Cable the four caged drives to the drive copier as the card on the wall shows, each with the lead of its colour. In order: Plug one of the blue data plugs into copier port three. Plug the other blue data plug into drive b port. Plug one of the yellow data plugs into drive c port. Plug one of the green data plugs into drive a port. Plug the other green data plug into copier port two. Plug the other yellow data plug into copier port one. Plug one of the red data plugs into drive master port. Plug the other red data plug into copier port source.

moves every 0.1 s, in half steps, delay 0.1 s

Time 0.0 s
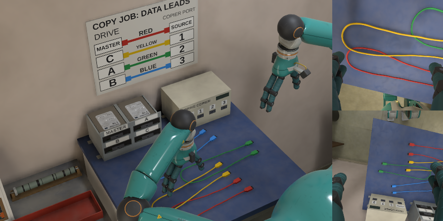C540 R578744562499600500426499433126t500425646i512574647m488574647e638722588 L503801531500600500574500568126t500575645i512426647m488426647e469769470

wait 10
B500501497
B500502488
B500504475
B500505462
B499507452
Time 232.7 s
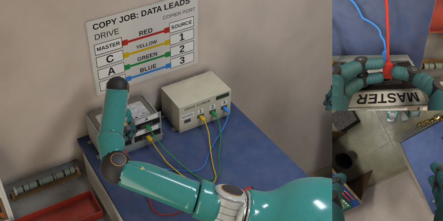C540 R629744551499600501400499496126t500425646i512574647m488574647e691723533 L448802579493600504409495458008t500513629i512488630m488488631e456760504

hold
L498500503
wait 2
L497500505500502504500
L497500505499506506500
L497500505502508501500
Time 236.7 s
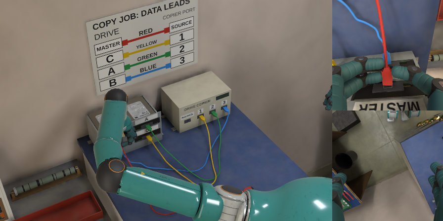C540 R629744551499600501400499496126t500425646i512574647m488574647e691723533 L448805578494598521404501471009t500514630i512488631m488487631e455756492

Li500505500m500500499
Li500506499
Li500506499
L500500500497500501500i500506499
L500500500494500499500i500506499
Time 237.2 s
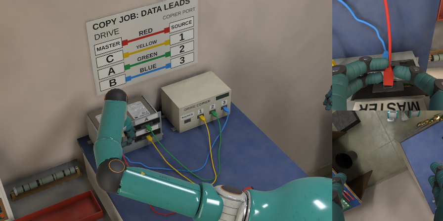C540 R629744551499600501400499496126t500425646i512574647m488574647e691723533 L448805578494598521404501471009t500516630i512493631m488487630e455756492

L503496502489500496500t500498499i500501499
L507490504481500493500t500492496i500505496m500504498
L508490507481500496500t500487493i500509494m500509496
L504494509t500484490i500512492m500511494
L500498512i500512492
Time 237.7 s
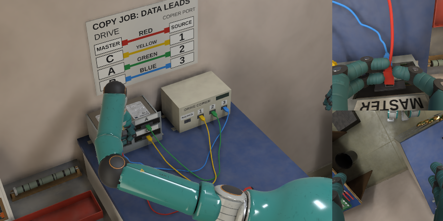C540 R629744551500600501400500496126t500425646i512574647m488574647e691723533 L449803578498600508405500470005t500514630i512495631m488490629e455759500

L500498516
L499498518i500511493
L496500519m500509496
L494500518
L493500512t500487492
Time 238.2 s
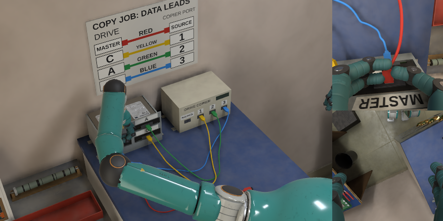C540 R629744550499600501400499496126t500425646i512574647m488574647e691723533 L449803579497600508405500470002t500513628i512498629m488489629e455760502

Lm500510495
hold
Lt500486492i500511494
hold
L497500510
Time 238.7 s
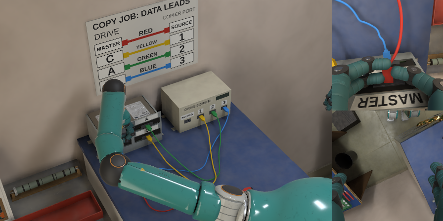C540 R629744551499600501400499496126t500425646i512574647m488574647e691723533 L448803580497600508405500470003t500513629i512496630m488489630e455760502

L498500508t500488492i500509494m500509495
L502500504t500496497i500499498m500502498
L506502501t500505500i500488500m500494500
L507502500t500508501i500485500m500491500
L505502499t500509502i500486500m500491501
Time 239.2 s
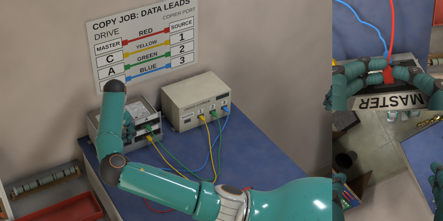C540 R629744551499600501400500496126t500425646i512574647m488574647e691723533 L449803579497600508405500470010t500516629i512490630m488487630e455760502

Lt500507501
Lt500502499i500497500m500498500
L500500500t500499499
hold
L501492498t500500501i500500501m500499500
L504478493t500501500i500499500
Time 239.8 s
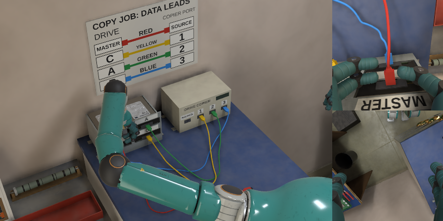C540 R629744551499600501400499496126t500425646i512574647m488574647e691723533 L449803579497600508404500470025t500521629i512479630m488480630e455760501

L513468478497500498500
L526464455489502496500
L550472443488510497500
L583488442489526498500
L608506447492540498500
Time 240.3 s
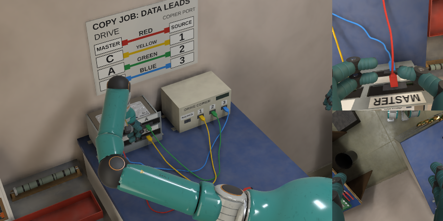C540 R629744551499600501400500496126t500425646i512574647m488574647e691723533 L456796571499600503404500474027t500522629i512479630m488479630e455757497

L621516456495550497500
L623520461498554499500
L626522463499554497500
L626522463499554497500
L625524465499554497500
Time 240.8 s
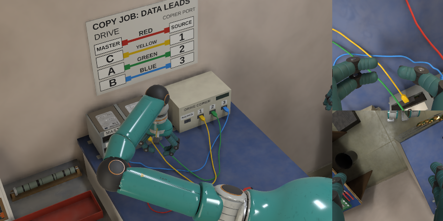C540 R629744551500600501400500496126t500425646i512574647m488574647e691723533 L487800559499600500401499517027t500522629i512479630m488479630e455755493

L625524465499554497500
L628522464499556497500e513522580
L628522464499556497500e524524598
L626522463499554497500e538528613
L625522462499552497500e555528623
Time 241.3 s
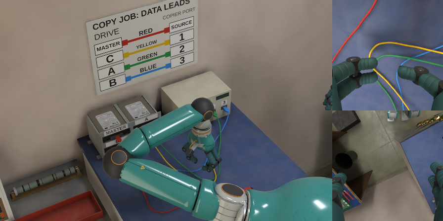C540 R629744551500600501400500496126t500425646i512574647m488574647e691723533 L520806549499600500422499563027t500522629i512479630m488479630e458760511

L621520464499552497500
L610520467498548499500
L593524472498540499500
L565526480499528497500
L533528492499514497500
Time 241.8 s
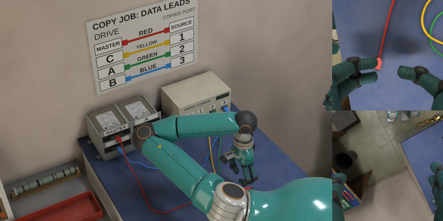C540 R629744551500600501400500496126t500425646i512574647m488574647e691723533 L550812540499600500457500590027t500522629i512479630m488479630e478767543

L511524497
hold
hold
L500500500
hold
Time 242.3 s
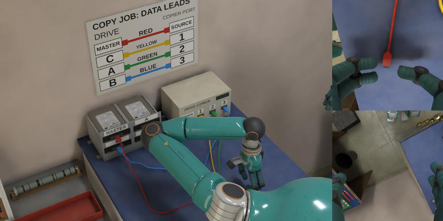C540 R629744551499600501400499496126t500425646i512574647m488574647e691723533 L555816539500600500463500593027t500522629i512479630m488479630e482770547

L498504499500504500500t500498500i500501500m500501500
L499510497500512500500t500496498i500503499m500503499e505536508
L499516497500516500500t500498500i500501500m500501500e523602520
L498522499500514500500t500496498i500503499m500503499e538644522
L497522501t500500501i500501501m500501501e540622512
L500510500500502500500t500499500i500502500m500501500e523560504
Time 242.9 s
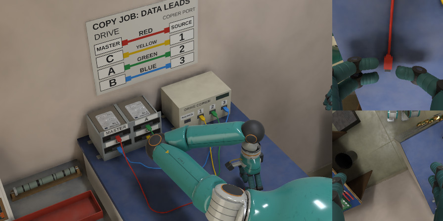C540 R629744551499600501400499496126t500425646i512574647m488574647e691723533 L555820538500600499472501596022t500519629i512480630m488481630e486789550

Lt500502501i500500501m500500501
L500500500
hold
hold
hold
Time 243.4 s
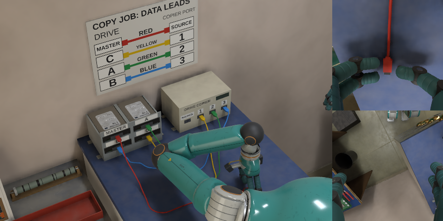C540 R629744551499600501400499496126t500425646i512574647m488574647e691723533 L554821539500600500473501596022t500520629i512481631m488481631e488796550

L500502500
L500504500
L498506499
L497506501500498500500
hold
hold
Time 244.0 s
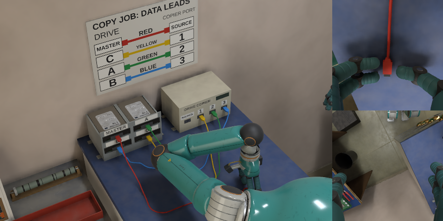C540 R629744551499600501400499496126t500425646i512574647m488574647e691723533 L554822539500600499473501596022t500520629i512481631m488481631e488797550

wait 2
L502502501
L502504501
L501504498498500499500
hold
L500500500
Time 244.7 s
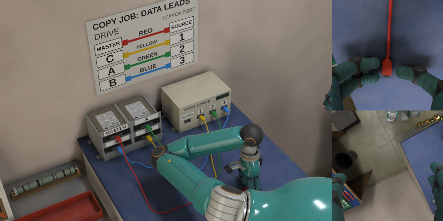C540 R629744551499600501400499496126t500425646i512574647m488574647e691723533 L554823539501600499472501596022t500520629i512481631m488481631e488798550

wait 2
L500502500
L499504502
L499506502
L498506499
Le501510498
